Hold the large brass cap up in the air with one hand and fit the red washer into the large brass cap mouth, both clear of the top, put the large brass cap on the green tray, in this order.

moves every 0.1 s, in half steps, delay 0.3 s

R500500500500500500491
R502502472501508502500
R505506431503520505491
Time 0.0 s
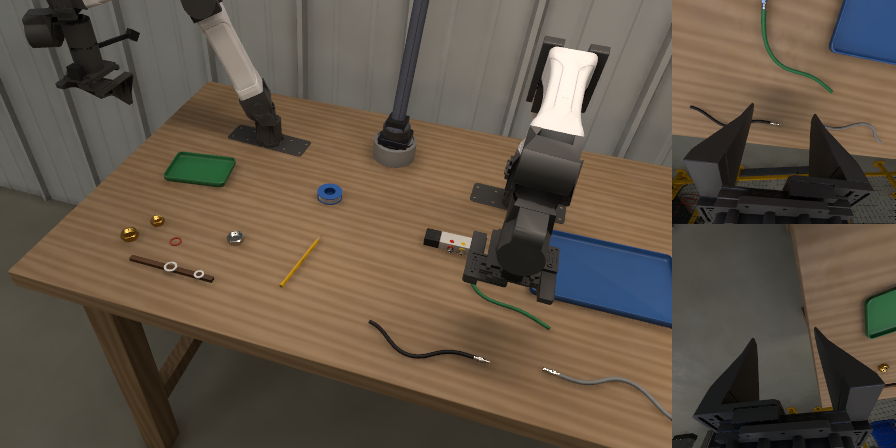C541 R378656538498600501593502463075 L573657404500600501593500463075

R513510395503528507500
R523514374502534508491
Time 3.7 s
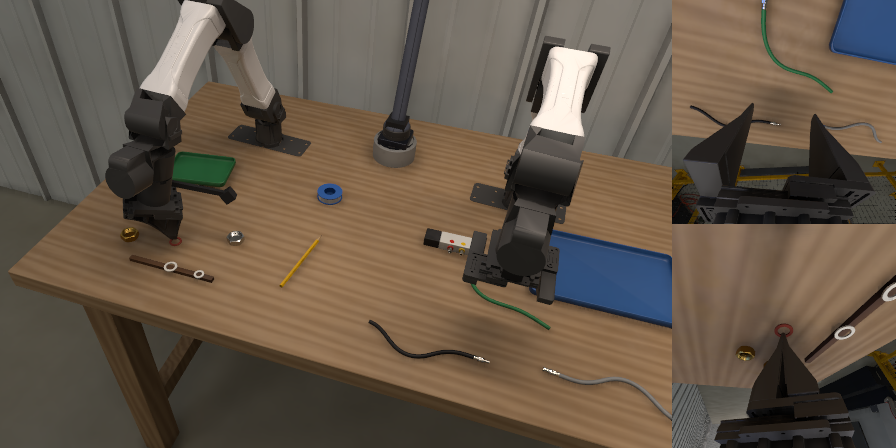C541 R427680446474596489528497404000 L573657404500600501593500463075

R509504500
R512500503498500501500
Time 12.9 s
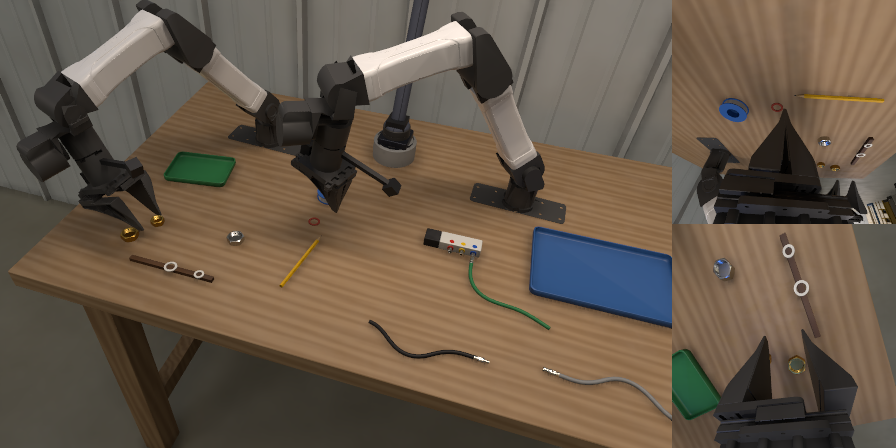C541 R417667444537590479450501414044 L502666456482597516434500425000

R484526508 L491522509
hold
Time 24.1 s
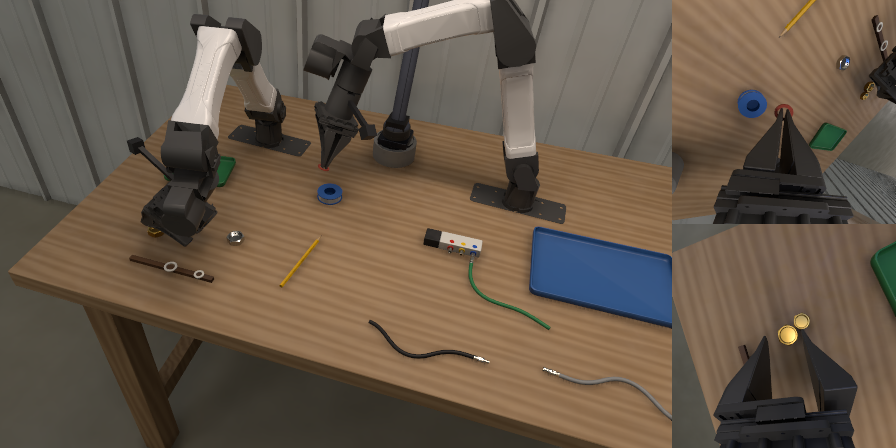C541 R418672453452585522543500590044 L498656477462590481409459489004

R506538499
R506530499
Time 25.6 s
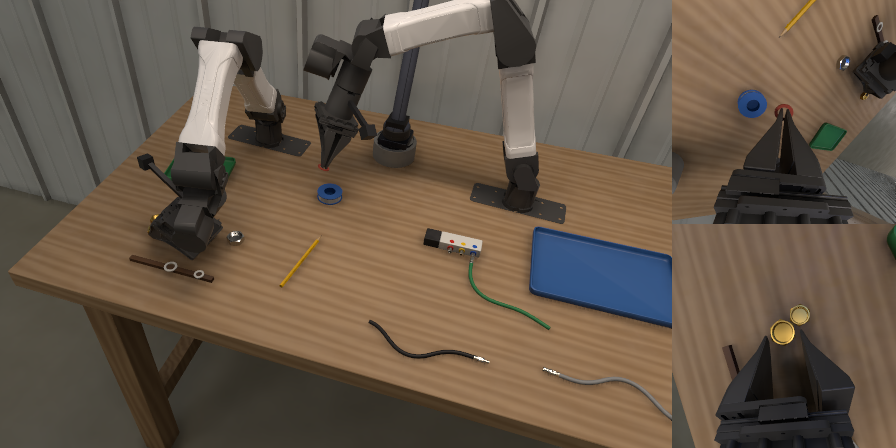C541 R419681454451584522544502590041 L498656477462590481409459489004

R498506501503500501460
hold
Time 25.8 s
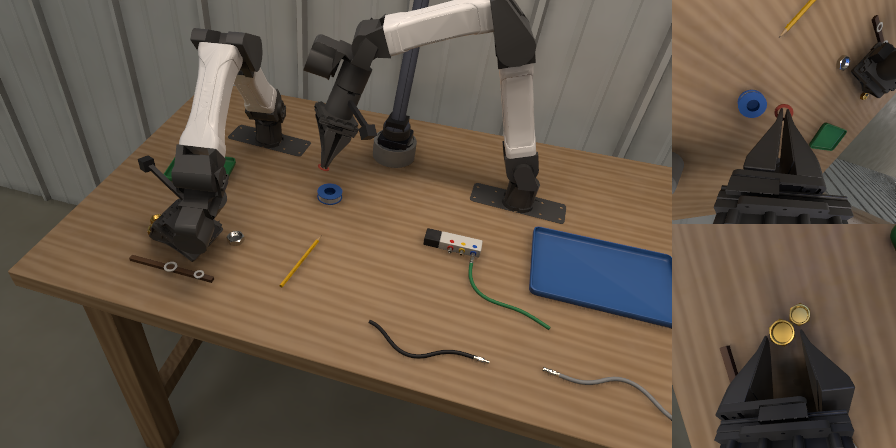C541 R419682454451584522544502590041 L498656477462590481409459489004

hold
hold
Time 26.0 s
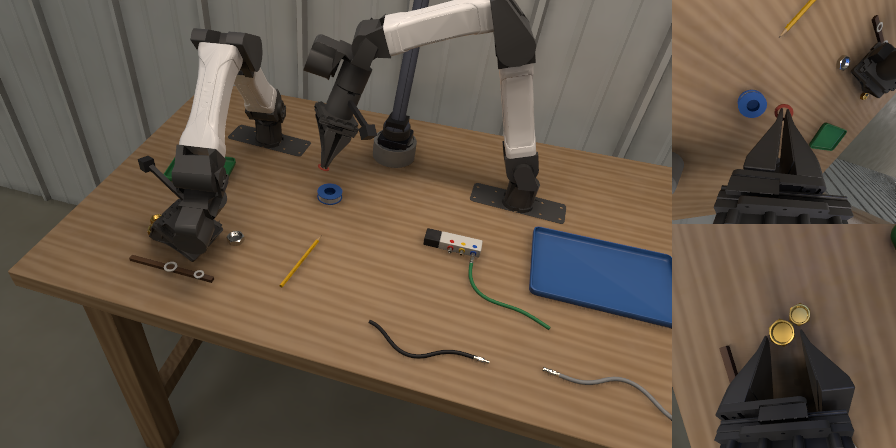C541 R419682454451584522544502590041 L498656477462590481409459489004

hold
hold
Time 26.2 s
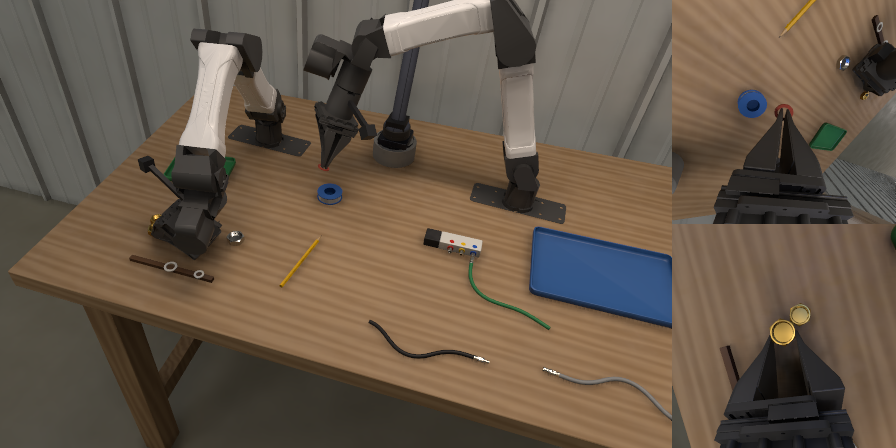C541 R419682454451584522544502590029 L498656477462590481409459489004

R502474504500502500500 L500496520499508503500
R505446506497506499500 L500496538499512503500
R514440511490518498500 L500498542498512501500
R526452514482530495500 L501498535498510501500
R536470516478538495500 L500496520
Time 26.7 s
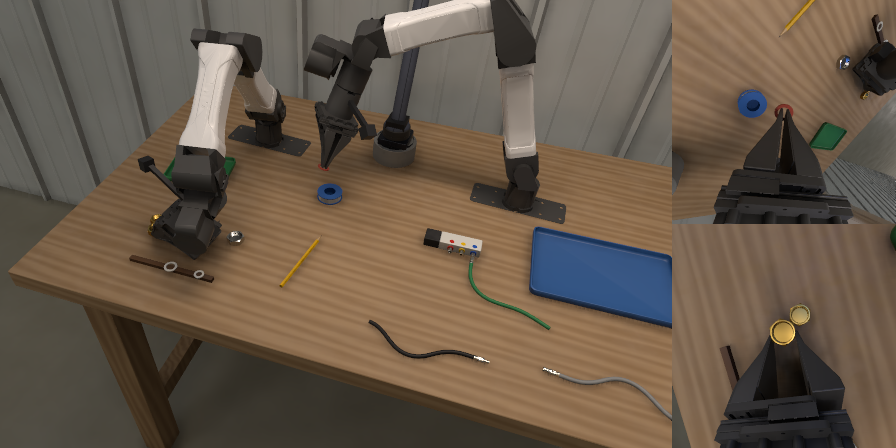C541 R419681454451584523544501590029 L498656478461590481409459490004

R542482518477540493500
R546490518477542493500
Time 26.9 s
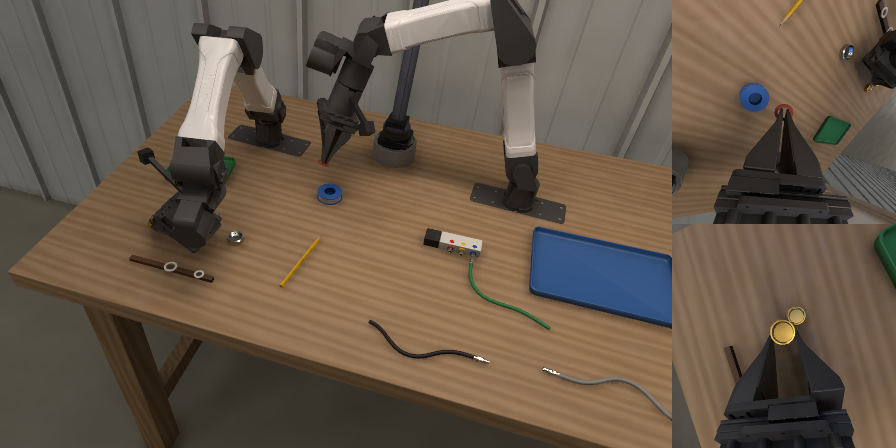C541 R420677455453585523547502588029 L498656482461590483409459493004

R548492517479542492500
R551496518481542491500
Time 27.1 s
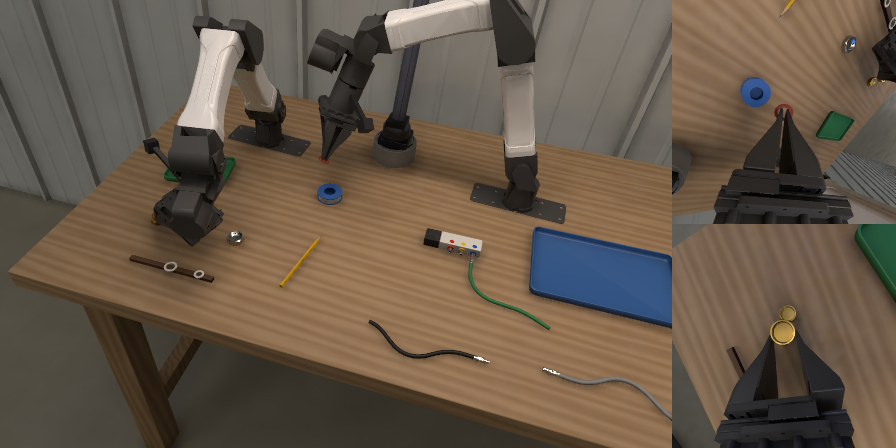C541 R423674456457587523557506582029 L498656484460590483409459495004

R551496520482542491500 L501498502
R551498520485544492500
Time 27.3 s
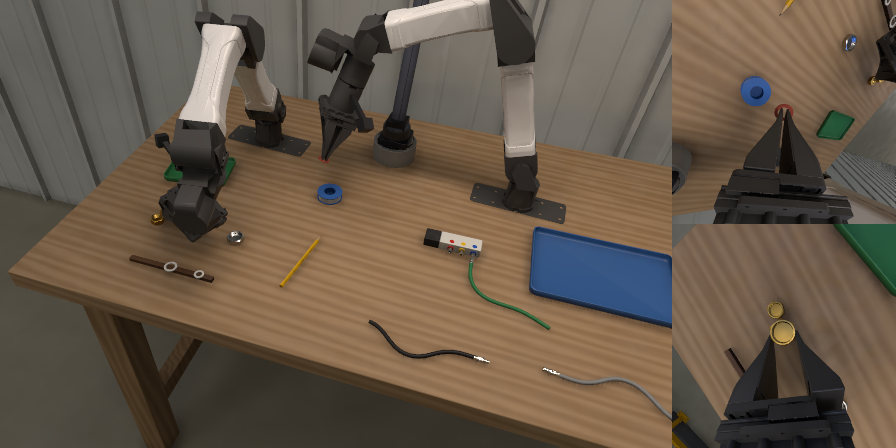C541 R427674458462590522567510574029 L498656484460590483409459496004

R552498517485544492500
R552498517487544491500
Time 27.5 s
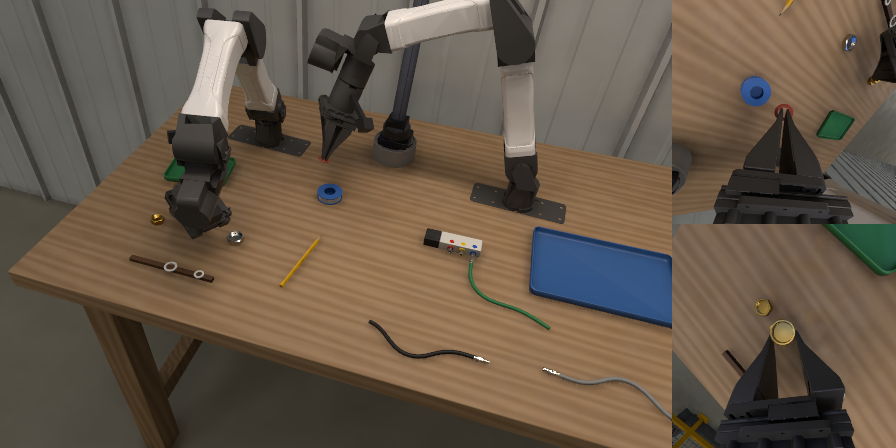C541 R431673459467592521575512564029 L498656484460590483409459496004

R554496517489544490500
R556496516489544490500
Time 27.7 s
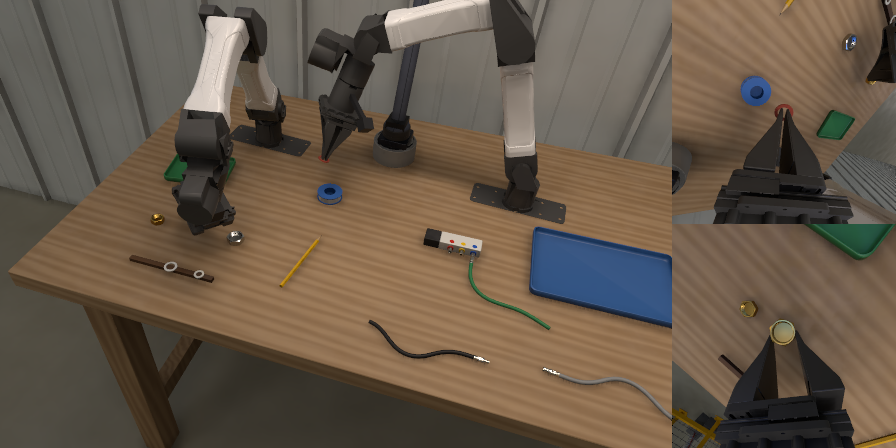C541 R435674461472594521584513553029 L498656485460590483409459496004

R557494513491544491500
R555492514493544490500
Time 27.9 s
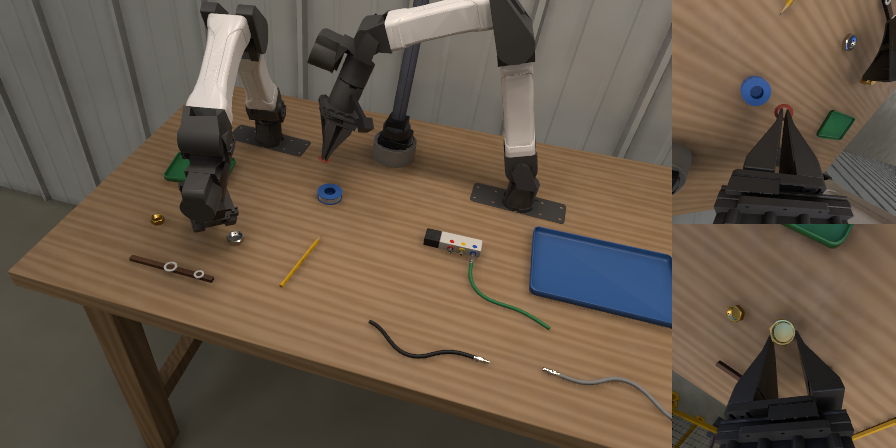C541 R440674462477595520590513541029 L498656485460590483409459496004

R554492512493544490500
R556492511496544491500
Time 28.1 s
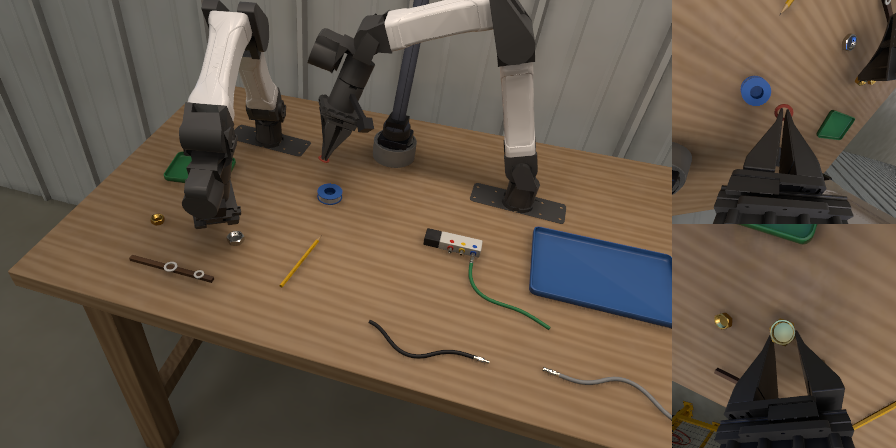C541 R444674463483597519595511528029 L498656485460590483409459496004

R558490510498544490500
R558488510498546490500
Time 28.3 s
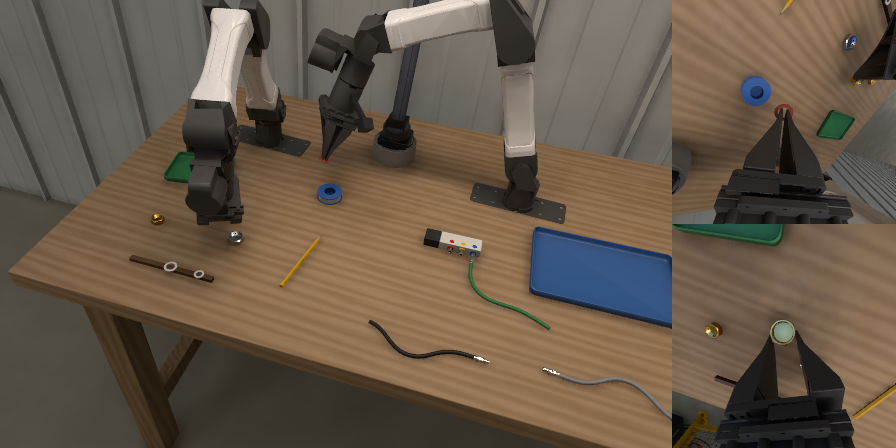C541 R449673464489598519598509515029 L498656485460590483409459496004

R557486513499546489500
R555482514499546489500
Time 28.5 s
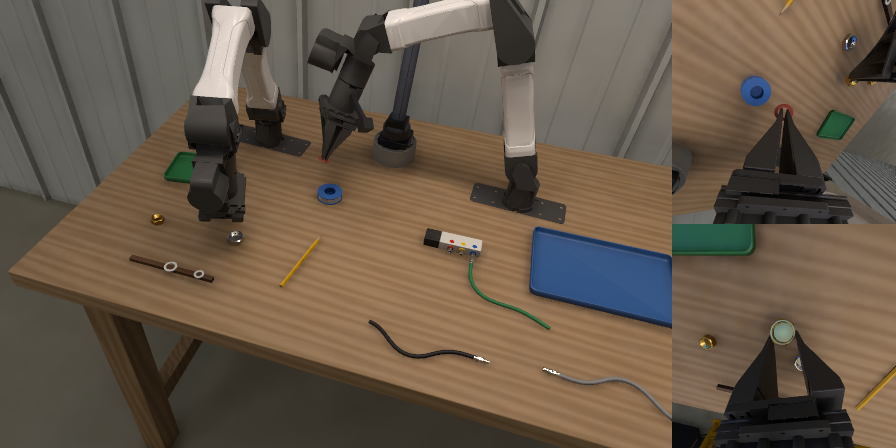C541 R454673465494598518600506502029 L498656485460590483409459496004

R556482511501546488500
R554480508504546489500
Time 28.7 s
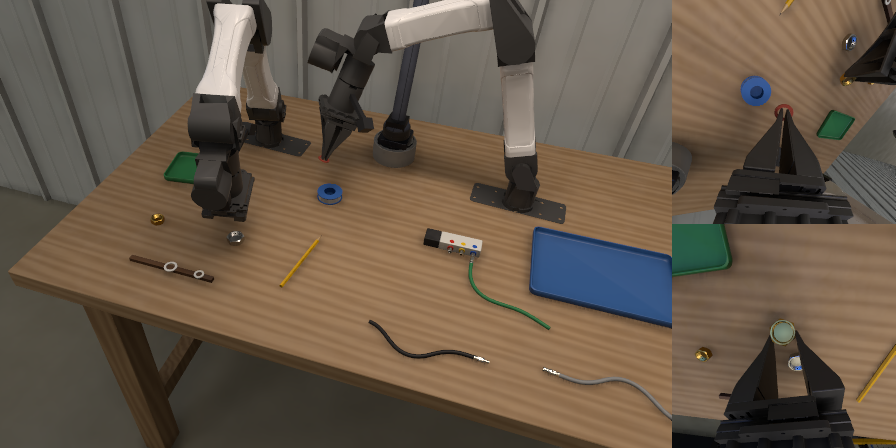C541 R459673465499598518599503488029 L498656485460590483409459496004

R555478505506544489500
R554478506506544489500
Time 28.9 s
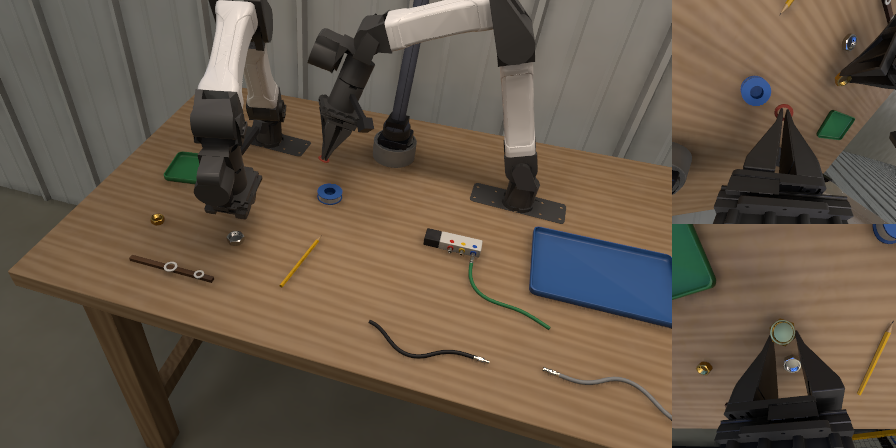C541 R463671466505598517597500475029 L498656485460590483409459496004

R552476507507544488500
R550474508509546487500
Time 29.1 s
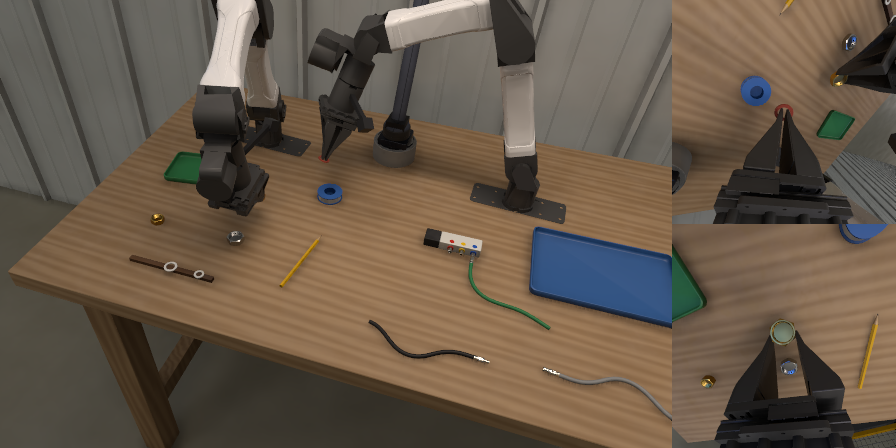C541 R468670467511598517592497461029 L498656485460590483409459496004

R551472505509546487500
R554472508510544489500
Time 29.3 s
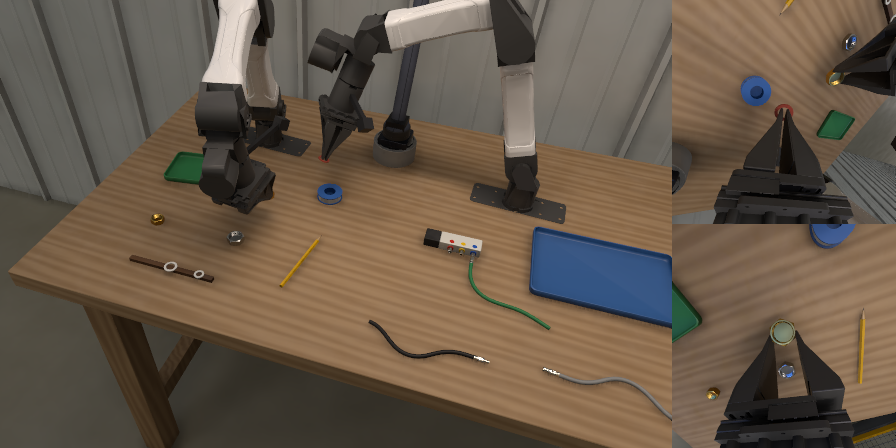C541 R473668467516597516586494450029 L498656485460590483409459496004

R554472512512542488500
R557478527511536490500
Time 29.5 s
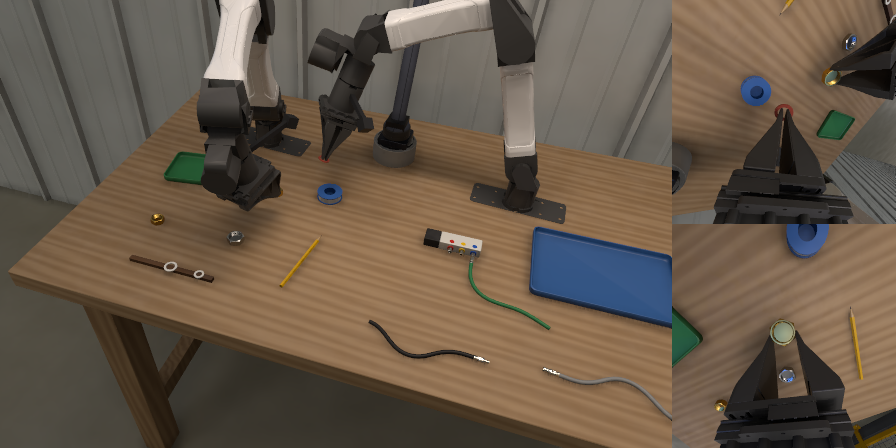C541 R477667467522596516578493438029 L498656485460590483409459496004

R554484539509530491500
R545494545
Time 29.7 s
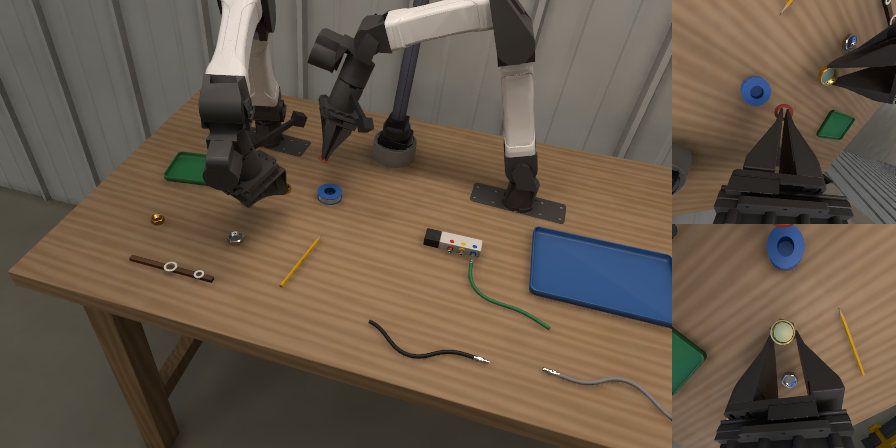C541 R481664467527595515569492428029 L498656485460590483409459496004

R533498542
R520500528
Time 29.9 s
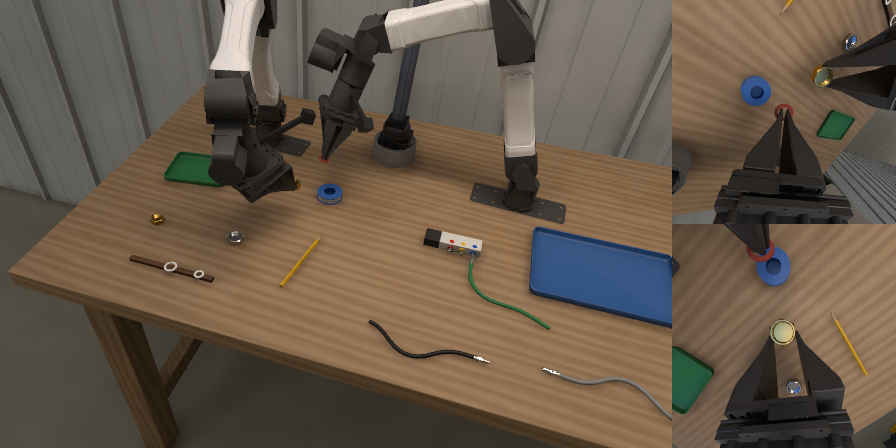C541 R486663469532594515560493420029 L498656485460590483409459496004

hold
R505498506
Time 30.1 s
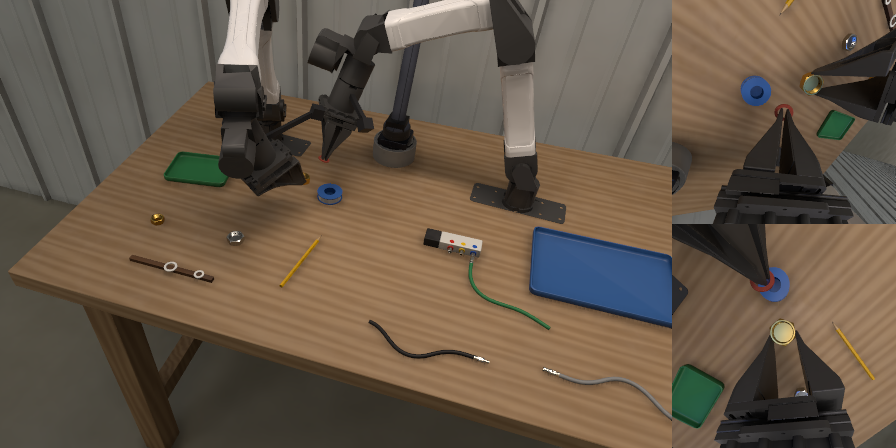C541 R490662473534593515554494416029 L498656485460590483409459496004

hold
L497498499499502503500
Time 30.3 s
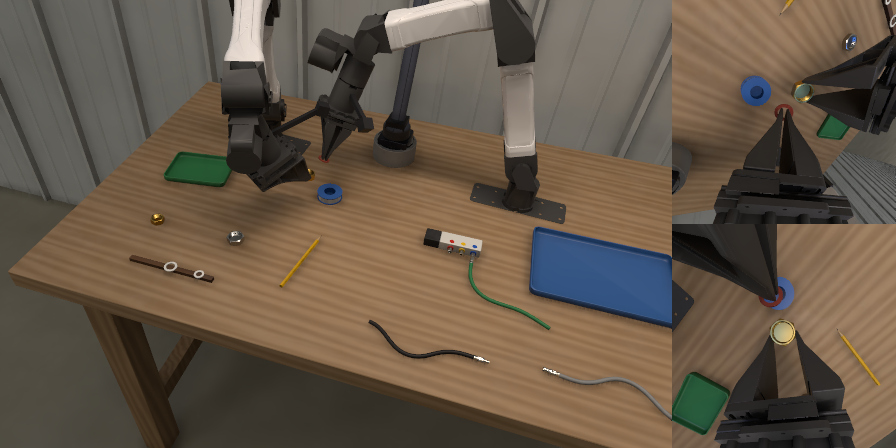C541 R492662476535593515554494416029 L498656485460590483409459496004

L481500489500502504500
L462502480502504508500
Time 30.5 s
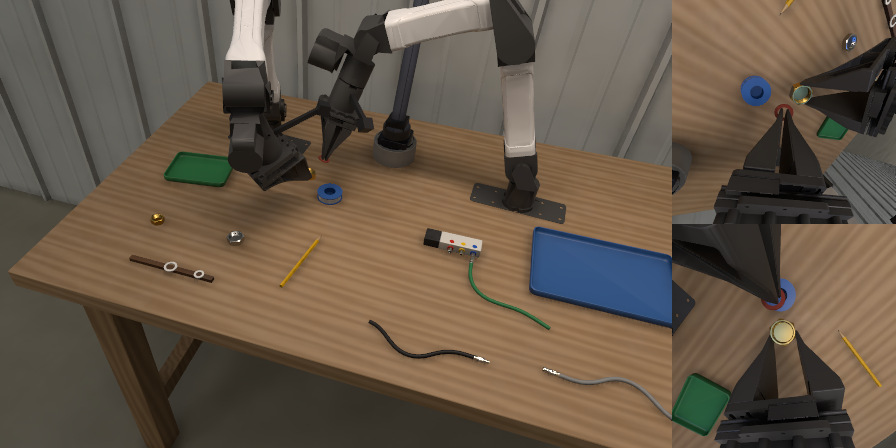C541 R492662476534593515554494416029 L498656485460590483409459496004

L454506473503504507500
L454510473503504507500
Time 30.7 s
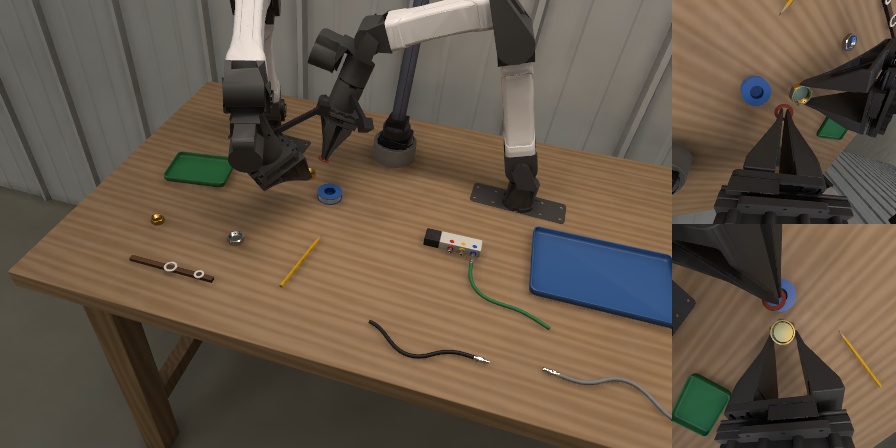C541 R492662476534593515554494416029 L498656484460590483409459496004

L467510480
L480508490
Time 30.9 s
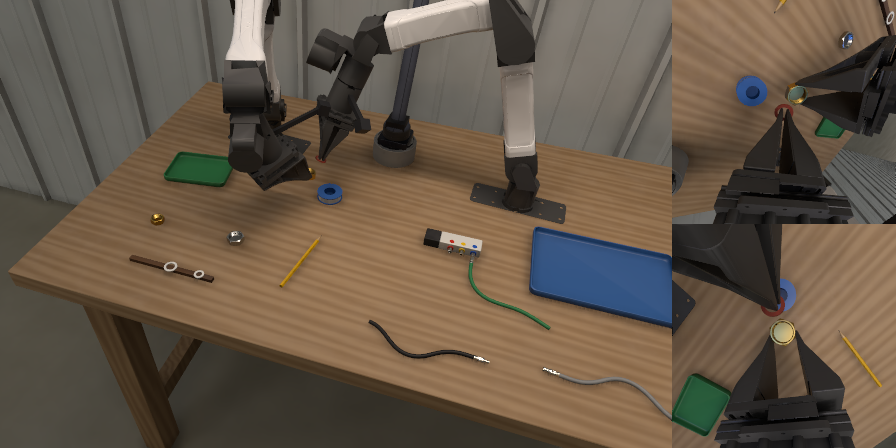C541 R492662476534593515554494416029 L496656483458589484410457497004

L489504494
hold
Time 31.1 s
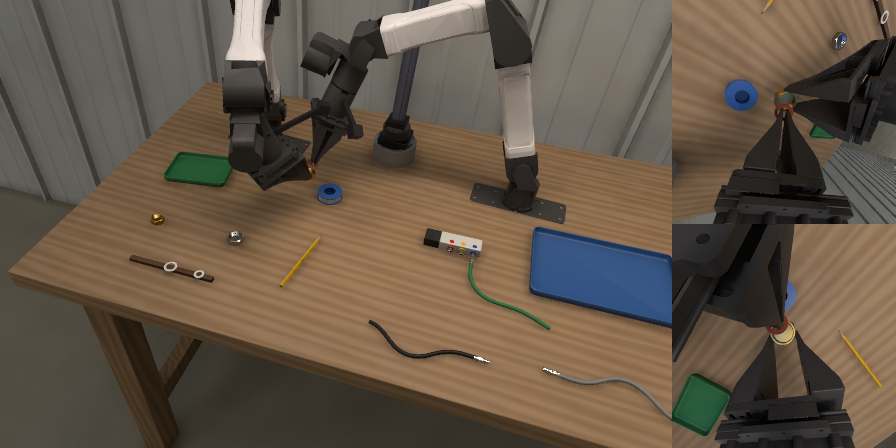C541 R492662476534593515554494416029 L492656481456589485411455497004

hold
hold
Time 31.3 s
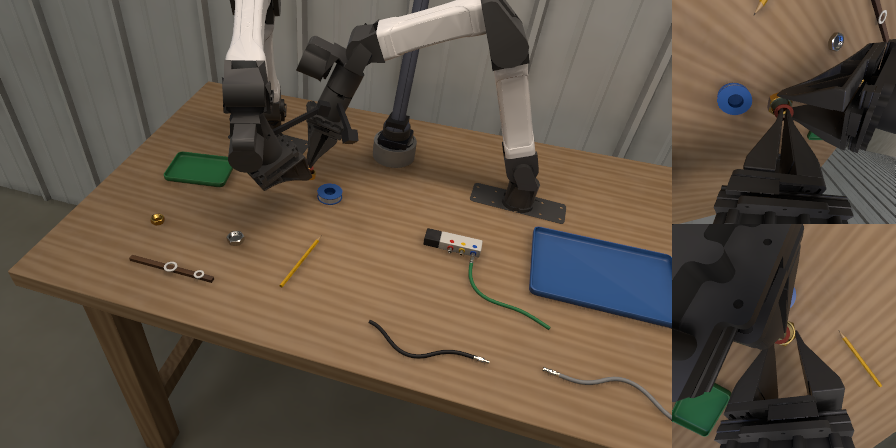C541 R492662476534593515554494416029 L490657480455588486411454497004

L498500496
L501500493499498503500
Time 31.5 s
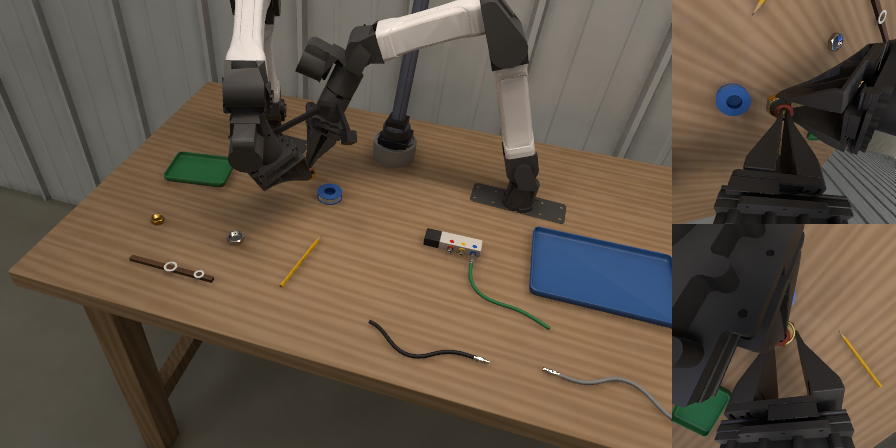C541 R492662476534593515554494416029 L490657479455588486411454498004

L502504495
L503508496500500500500
L502510495
